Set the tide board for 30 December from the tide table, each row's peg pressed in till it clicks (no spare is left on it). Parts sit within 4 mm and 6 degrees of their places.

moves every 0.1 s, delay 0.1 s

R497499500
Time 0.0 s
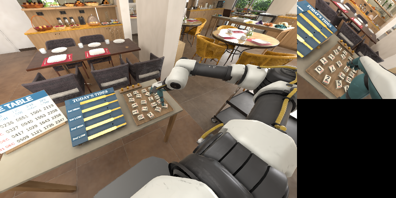C547 R511607358500600500446500584096t515488623i521606624m504606625r487607622l472604602e598545310 E467546

E493504
E480512
E469517
E473515
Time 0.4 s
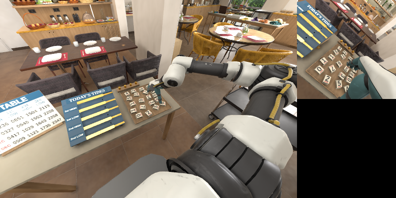C548 R505607359500600500442500581096t515488623i521606624m504606625r487607622l472604602e594545315 E464548

hold
hold
hold
hold
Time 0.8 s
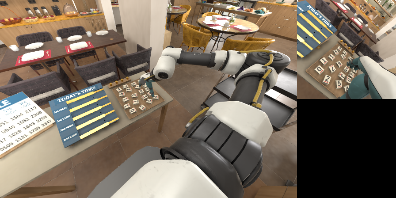C551 R496606359500600500436500577096t515488623i521606624m504606625r487607622l472604602e587545323 E460550

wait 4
Ri501500500m501500500r500484501l500495502
Ri502500500r500456492l502471507
Rm502500500r502437465l506442492
Rr503451448l507441464
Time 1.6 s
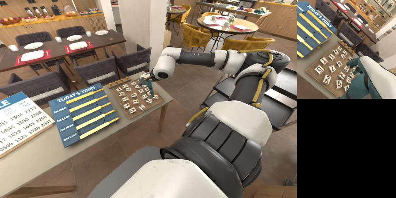C551 R496606359500600500436500577096t515488623i522605624m505606625r487576620l473587608e587545323 E460550

Ri501500500r503477456l505465455
Rr501496478l501491468
Rl500500488
Rr500500496l501500494
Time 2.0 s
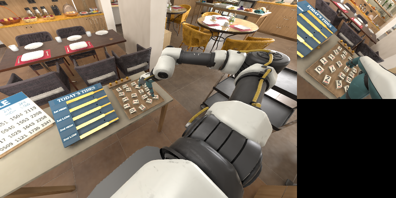C551 R496606359500600500436500577096t515488623i524605624m506606625r490540570l478539565e587545323 E460550

B500498503
Rr500500498l501500498 B499494511
Rr500500499l500500499 B497489520
B496483529
